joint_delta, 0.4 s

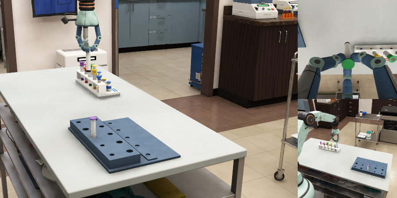R joints 10 31 77 1 66 -70, 562 -103 228, 0 0 -100, 51 86 0, 13, tips 0 -13 146, 13 8 146, -13 8 146. Torso joints 302. Base. Camera 10 -1622 540, 46 84 -31, 88 -47 2

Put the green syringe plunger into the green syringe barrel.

R402547407492544600487t500507497i491494495m509494495 B500500500
